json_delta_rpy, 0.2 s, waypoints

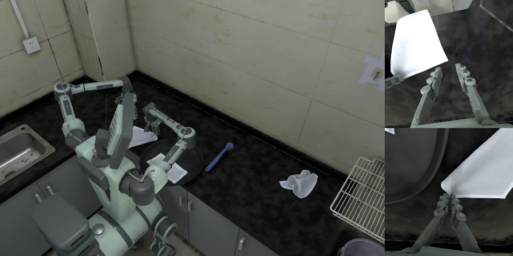R 546 219 757, 23 13 -96, -10 99 11, 3. L 524 404 809, 0 0 -100, -4 100 0, 37. Camera -326 -827 2027, 56 48 -68, 65 -76 -1

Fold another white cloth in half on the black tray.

{"right": {"position": {"x": 0.0, "y": 0.3, "z": 0.2}, "grip": 0.05}, "left": {"position": {"x": -7.8, "y": -7.9, "z": -33.7}, "rotation": {"roll": 0.0, "pitch": 0.0, "yaw": 6.6}}}
